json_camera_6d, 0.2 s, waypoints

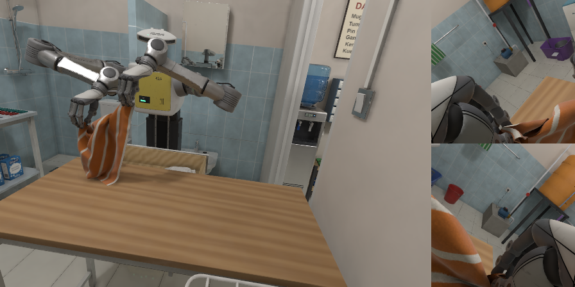R -518 -74 893, -22 97 12, -34 4 -94, 0, tips 18 47 133, 25 62 135, 7 62 134, -11 57 132. L -319 -150 838, -16 96 23, 44 -14 89, 0, tips 19 -50 131, 25 -64 135, 6 -61 133, -11 -60 131. Base. Camera 1322, 10 -94 -34
{"right": {"position": [-0.518, -0.074, 0.893], "rotation": [0.913, 0.248, -0.323, -0.343, 0.037, -0.939], "gripper": 0.000, "thumb": [0.018, 0.047, 0.133], "index": [0.025, 0.062, 0.135], "middle": [0.007, 0.062, 0.134], "ring": [-0.011, 0.057, 0.132]}, "left": {"position": [-0.319, -0.150, 0.838], "rotation": [-0.883, -0.246, 0.400, 0.440, -0.139, 0.887], "gripper": 0.000, "thumb": [0.019, -0.050, 0.131], "index": [0.025, -0.064, 0.135], "middle": [0.006, -0.061, 0.133], "ring": [-0.011, -0.060, 0.131]}, "base": [0.000, 0.000, 0.000]}

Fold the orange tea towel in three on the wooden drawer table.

{"right": {"position": [-0.515, -0.088, 0.909], "rotation": [0.959, 0.209, -0.194, -0.225, 0.137, -0.965], "gripper": 0.000, "thumb": [0.019, 0.063, 0.125], "index": [0.023, 0.049, 0.130], "middle": [0.006, 0.057, 0.133], "ring": [-0.011, 0.057, 0.132]}, "left": {"position": [-0.308, -0.178, 0.849], "rotation": [-0.936, -0.205, 0.285, 0.324, -0.187, 0.927], "gripper": 0.000, "thumb": [0.020, -0.063, 0.125], "index": [0.023, -0.054, 0.131], "middle": [0.006, -0.059, 0.132], "ring": [-0.011, -0.061, 0.131]}, "base": [0.000, 0.000, 0.000]}
